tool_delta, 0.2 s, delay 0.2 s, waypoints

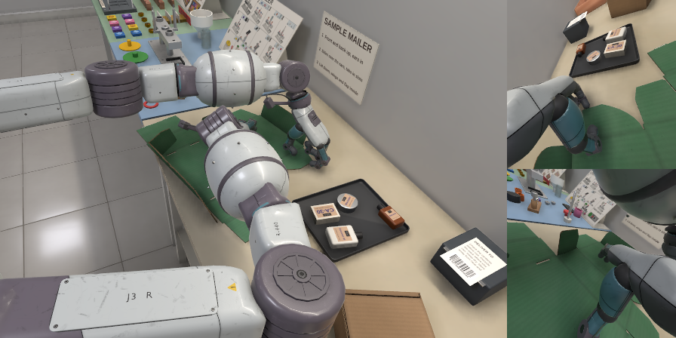R -27 683 792, -5 99 14, 43 -11 89, 119, tips 22 -45 130, 30 160 130, 6 160 132. L 186 686 796, -10 99 7, -81 -13 57, 27, tips 24 -26 133, 25 -92 135, 9 -54 93. Base. Camera 690, 4 68 74, 100 -6 0

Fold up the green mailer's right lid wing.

R498499515501499500500t500503502i500500501m500500500 L497505505500501500501t500501500i499498501m500500500 B499500500
